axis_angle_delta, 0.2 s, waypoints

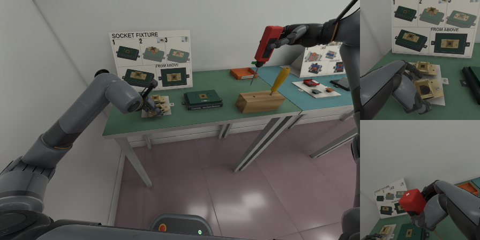R 662 -284 272, -8 90 -44, 100 7 -3, 36, tips 19 19 124, 26 71 125, 6 71 124, -15 70 121. L 546 145 34, 29 -47 -83, -77 -63 8, 43, tips 17 -6 124, 27 -86 125, 6 -43 69, -13 -40 63. Base. Camera 131 5 402, 69 5 -73, 7 -100 0

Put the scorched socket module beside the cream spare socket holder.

right position: 0.0 0.0 0.1; gripper: 2.1; thumb: 0.3 3.5 -1.1; index: -0.2 -2.0 -0.6; middle: 0.0 -1.1 -0.4; ring: 0.0 -0.5 -0.1
left position: 0.0 0.0 0.0; gripper: 4.4; thumb: 0.0 0.1 0.0; index: 0.0 -0.1 0.0; middle: 0.0 -0.1 0.5; ring: 0.0 0.0 0.4
base: 0.0 0.0 0.0
